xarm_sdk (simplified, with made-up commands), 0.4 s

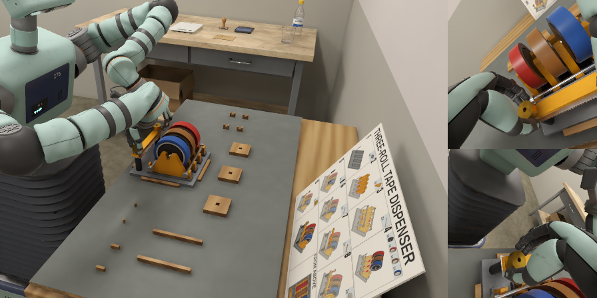R 444 -66 100, 0 0 -100, -72 70 0, 30, tips 12 18 104, 20 61 105, 5 60 105. L 446 66 99, -1 -1 -100, -96 -28 1, 30, tips 13 -18 105, 20 -61 105, 6 -60 105. Base. Camera 853 -788 621, -18 82 -54, 97 25 5
right.set_servo_cartesian([444.2, -65.6, 100.3, 180.0, 0.1, -134.3])
right.set_gripper_position(320)
right.move_thumb(12.3, 17.8, 104.5)
right.move_index(19.8, 61.0, 104.9)
right.move_middle(5.1, 60.4, 104.9)
left.set_servo_cartesian([445.8, 65.7, 99.0, 179.6, -0.2, -73.6])
left.set_gripper_position(317)
left.move_thumb(12.7, -17.9, 104.7)
left.move_index(19.5, -60.7, 105.1)
left.move_middle(5.6, -60.5, 105.1)
base.move(0.0, 0.0, 0.0)

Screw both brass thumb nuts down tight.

right.set_servo_cartesian([445.4, -64.5, 100.4, 179.9, 0.3, -118.9])
right.set_gripper_position(323)
right.move_thumb(11.9, 17.6, 104.5)
right.move_middle(5.1, 60.5, 105.0)
left.set_servo_cartesian([446.6, 66.9, 100.2, 180.4, 0.5, -58.4])
left.move_thumb(13.1, -17.3, 104.7)
left.move_index(19.5, -60.4, 105.1)
